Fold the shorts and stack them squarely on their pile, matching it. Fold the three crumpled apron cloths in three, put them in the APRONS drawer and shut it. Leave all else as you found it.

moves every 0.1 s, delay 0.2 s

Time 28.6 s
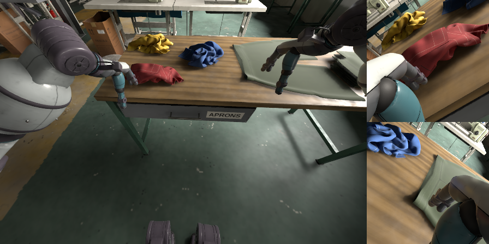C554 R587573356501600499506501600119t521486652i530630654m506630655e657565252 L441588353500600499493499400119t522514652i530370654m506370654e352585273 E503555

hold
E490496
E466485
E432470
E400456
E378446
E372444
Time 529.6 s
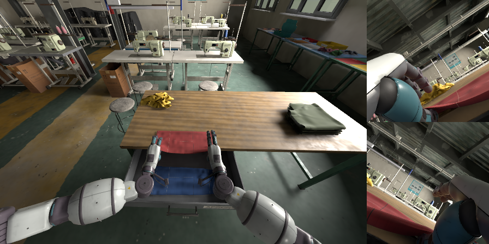C545 R539662357502563578502422563094t525541654i532653642m506658648e624635222 L462663359503562578497578438036t525453654i533397658m504395659e359614256 E500545

Li499519496m501518494
Rt501506500i499492505m500489504 Li498519495m501518493
Ri498482509m500480508 Li499518494m501517492
Ri499482509m499480507 Li499518493m501515493
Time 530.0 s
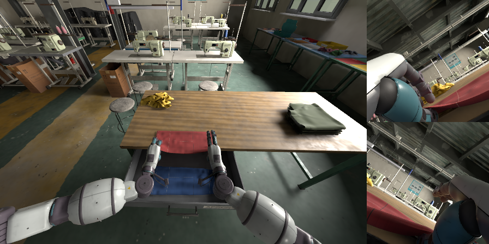C545 R539662357502563578502422563093t525541654i532652643m506658648e624635222 L461663359503562578497578438011t525453654i531422654m506420653e359614256 E500545

Ri500481507m499480505 Li499516492m501514493
Ri502481506m497480504 Li499513493m500513494
Ri503480505m499480503 Lt501496499
Ri501480503m500480501 Lm500504498
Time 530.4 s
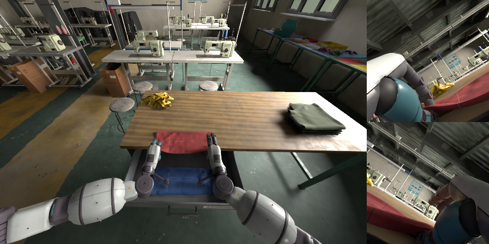C545 R539662357502563578502422563063t526547654i531629654m505632657e624635222 L461663359503562578497578438000t524458655i530439648m507440644e359614256 E500545

Ri500480502m501480500
Ri499480500m501480498
Ri499480499m501481497
Ri498481498m501481496
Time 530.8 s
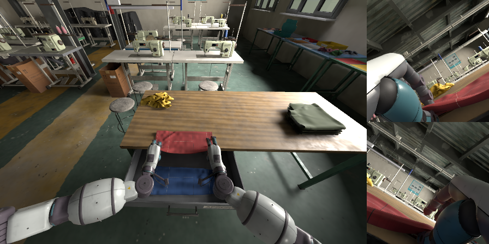C545 R539662357502563578501422563037t526547654i533603658m504605659e624635222 L461663359503562578497578438000t524459655i530441647m507445641e359614256 E500545

Ri498481497m501482495
Ri499481495m501482493
Rt496501499i499493498m501500500 Lt498493498i500482507m499482513
Rt496504499i499496500m500502502 Lm499486513
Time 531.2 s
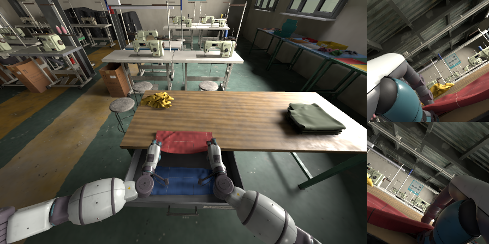C545 R539662357502563578501422563011t526547654i531577655m506581653e624635222 L461663359503562578497578438000t524459655i530441647m507445641e359614256 E500545

Rm500501503
Rt499503500i500497501m500497501 Li500494502m500500503
Rt499503500i500496500m500496501 Lt499500500i500497501m500504501
Rt499504500i500494500m500496500 Lm500505500
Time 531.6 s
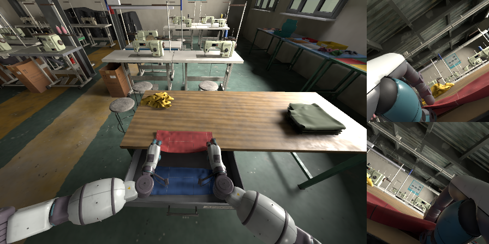C545 R539662357502563578501422563005t522550653i530571655m506579654e624635222 L462663359503562578497578438005t522453653i530424654m506431654e359614256 E500545

Rt500506500i500493500m500495500 Lm500506500
Ri500492499m500495500 Li500501500m500501500
Rt500502499i500497498m500495500 Lt501486495i499509497m501504497
Rm500495500 Lt503472489i499518494m501508495
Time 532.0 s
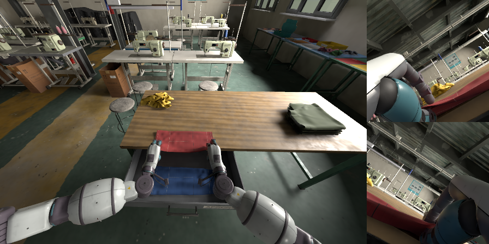C545 R539662357502563578502422563001t521550655i530569657m506574654e624635222 L462663359503562578497578438004t521454653i530422655m506436655e359614256 E500545

Rm500494499 Lt504464483i499522491m501512493
Rm500494500 Lt504467484
Rm500494500 Li500518493
Rm500494500
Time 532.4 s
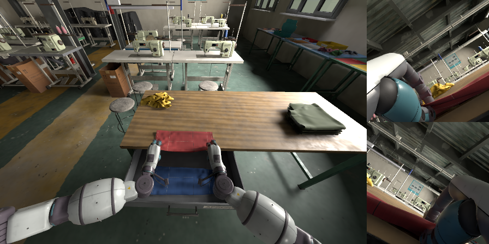C545 R539662357502563578502422563000t521549654i530569655m506568655e624635222 L461663359503562578497578438000t522448652i529428653m506436654e359614256 E500545

Rt501510497i499495498m500496498
Rt502524491i499486494m501492495
Rt504537484i499477490m501488493 Li499519492
Rt505540481i499474489m501487493
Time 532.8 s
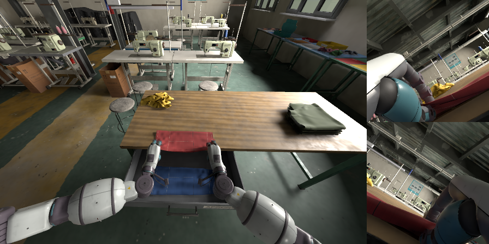C545 R539662357502563578501422563000t521549654i530568655m505565656e624635222 L461663359503562578497578438000t523447652i530428653m505436654e359614256 E500545

hold
Ri503474488
Rm502487493
hold
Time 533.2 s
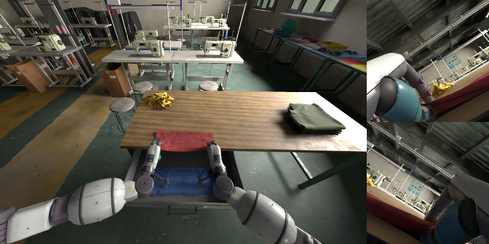C545 R539662357502563578501422563000t521550654i528568655m505564655e624635222 L461663359503562578497578438000t523447652i530428653m505436654e359614256 E500545

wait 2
R500496501499500500500 L500496501499500500500e498496504
R500491502498500500500 L500491502498500500500
R500484504497500500500e507494510 L499484504496500500500
R500481505496500500500e508492513 L500481505495500500500
R500477505495500500500 L499477506495500500500
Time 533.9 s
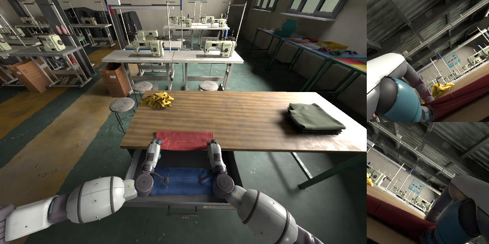C545 R539659358502564576502424564000t521550654i528568655m506564655e625634223 L462661359503564577497577436000t523447652i530428653m505437654e358612257 E500545

R500478505495500500500 L500478505495500500500
R500483504496500500500 L500483503495500500500
R500488503497500500500 L500488503
L500494501
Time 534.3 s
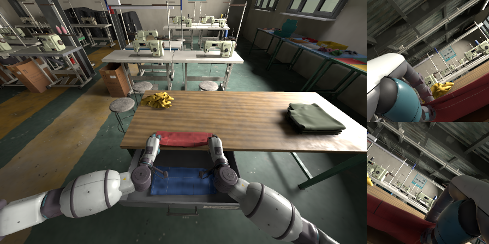C545 R539651360502569572502428569000t521550654i528568655m506564655e628631228 L461652361503569572497572431000t523447652i530428653m505437654e356608259 E500545

hold
R499500500 L500500500
hold
hold
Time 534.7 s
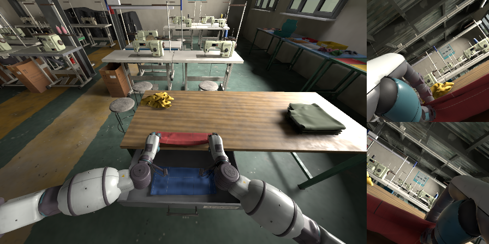C545 R539649360502571571502429571000t521550654i528568655m506564655e629631230 L462650362503570571497571430000t523447652i530428653m505437654e355607260 E500545

hold
hold
L500500500499500500500
hold
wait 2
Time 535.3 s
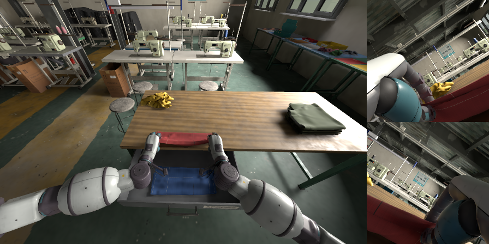C545 R539649360502571571502429571000t521550654i528568655m506564655e628631230 L462650362503571571497571429000t523447652i530428653m505437654e355607260 E500545

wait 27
R501494503498500500500 L499495503498500500500
R501488507496499500500 L499489507496500500500e497491510
R500481511493499500500e507490523 L499481512493500500500e497486515
R500479512491500500500e507488527 L500478514491500501500e497484517
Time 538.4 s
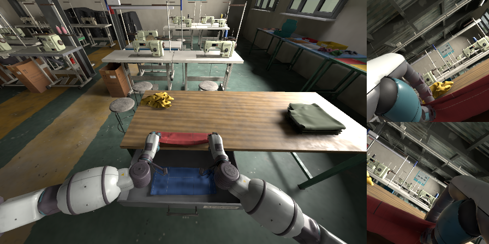C545 R539647361502572570502430572000t521550654i528568655m506564655e629630231 L461649363503572569498569428000t523447652i530428653m505437654e355606261 E500545

R500472512490500501500e507485531 L500472515490500501500e497481518
R501471510489499500500 L500470512488501501500e497479519
R500467507488499500500 L500467509488501500500e496477519
R500465504487500500500 L500466504488501500500e496476519
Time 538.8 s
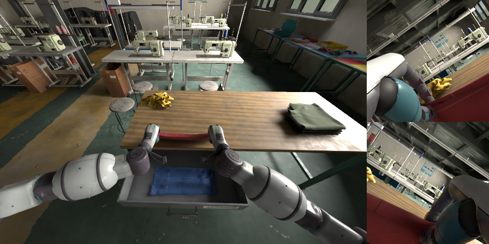C545 R539638365501580560502440580000t521550654i528568655m506564655e631626241 L461640368502580560497560420000t523448652i530428653m505437654e354600267 E500545

R500466497487500500500 L500466498487500501500e496477517
R500468492487500500500i501474488 L500468492487500501500e497478515
R500474484488500500500 L500475484488500501500
R500484477488500500500 L500484477488500500500
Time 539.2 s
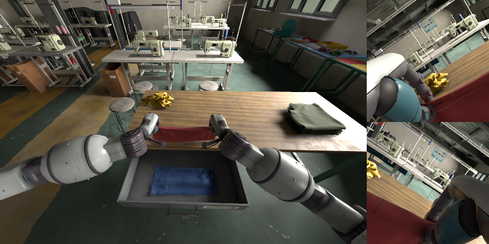C545 R539625365501589546501454589000t521550654i528568655m506564655e633619254 L461626368502589545496545411000t523448652i530428653m505437654e352591274 E500545

R501494472490500500500 L500494472489500500500
R500502470491500500500 L500502470491500501500
R500513472492500500500e506498492 L500514472492500501500e497499496
R500519477493500500500 L501520477494500500500
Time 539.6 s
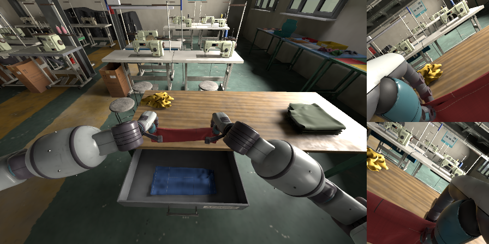C545 R540620355500595532501468595000t521550654i529568655m506565655e635615259 L461621358502595531495531405000t523448652i530428653m505437654e350585277 E500545

R501526484495500500500 L500525484495500500500
R500531489496500500500 L500530489496500500500
R500533495497500500500 L500532495497500500500
R500534498497500500500 L500534498497500500500e503510496
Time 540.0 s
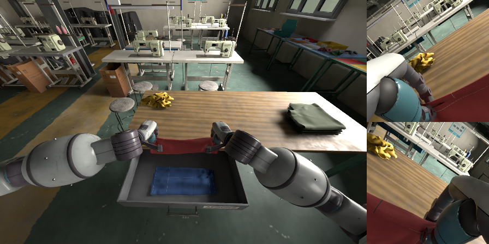C545 R539630346500597524501476597000t521550654i529568655m506565655e637616253 L461631348501597523495523403000t523448652i530428653m505437654e349587273 E500545

R500534500e500505488 L500534500e503509497
R500533500e500504489 L500534500e503510495
R500530500 L500529500500500500500
R500525500500500500500 L500525500
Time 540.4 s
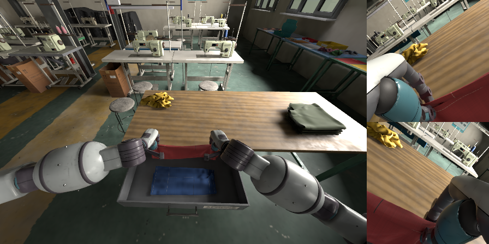C545 R539642345500598521501479598000t521550654i529568655m506565655e636618249 L461643348501598520495520402000t523448652i530428653m505437654e350590272 E500545

R500519500 L500519500
R501514500 L500515500
R500508500 L500508500
hold
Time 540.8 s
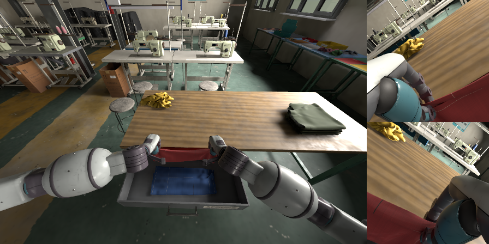C545 R539652345500598521501479598000t521550654i529568655m506565655e636620245 L461653348501598520495520402000t523448652i530428653m505437654e351594270 E500545

hold
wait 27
R501505500 L501505500
R502510500 L502510500
R503515500 L502515500
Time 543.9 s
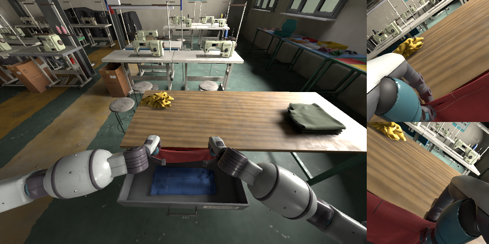C545 R539653345500598521501479598000t521550654i529568655m506564655e635621244 L461655347501598520495520402000t523448652i530428653m505437654e352595269 E500545

R502516499 L502516499e503505499
R501518494 L501518494e501505496
R500518488 L500517488501500500500e500505492
R500515482 L499515482e498506489
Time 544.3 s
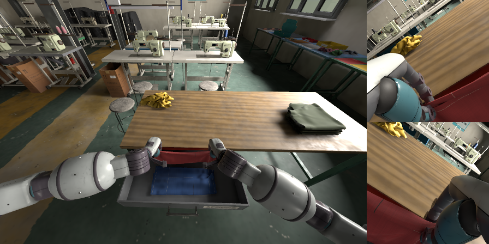C545 R540659345500598521501479598000t521551654i529568655m506565655e635622242 L462660347501598520495520402000t523448652i530428653m505437654e353598269 E500545

R499510478501501500500 L500510479e496504488
R499508476 L500508476501500500500e496503487
R499506476501500500500 L500505476e496502487
R499507477501500500500 L499508476501500500500e496503487
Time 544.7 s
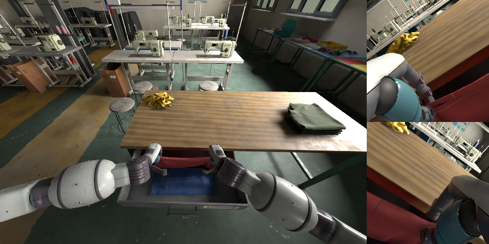C545 R540665338500598521501479598000t521551654i529568655m506564655e636622236 L462666341501598521495521402000t523448652i530428653m505437654e352600265 E500545

R499509477502500500500 L499510477501500500500e497505487
R500512478502500500500 L500512478502500500500e498506487
R500514479502500500500 L500513480503500500500e499506487
R500517480502500500500 L500516481503500500500e499507487
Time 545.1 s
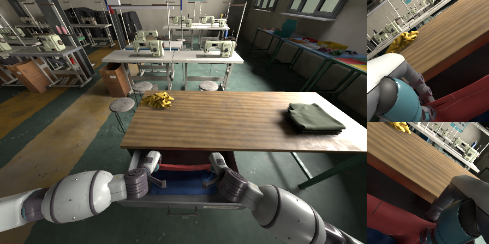C545 R540668329500597523502477597000t521550654i529568655m506564655e638622228 L462669331501597523495523403000t523448652i530428653m505437654e351601259 E500545

R499518482503500499500 L499518482503500500500e500507487
R500519483503500499500 L499519483503500500500
R499519484504500500500e500500484 L500520484503500500500
R500521485504500500500 L500521485503500499500
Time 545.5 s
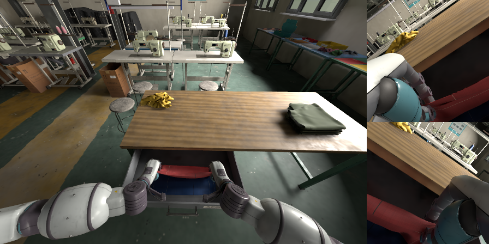C545 R539674321500596526502474596000t521550654i529568655m506564655e638622220 L462675323501596527495527404000t523448652i530428653m505437654e350604254 E500545

R500522487503500500500 L500521488503500500500
R500520490503500500500 L500520491503500500500
R500518493 L501518493503500500500
R500514495502500500500 L500515495
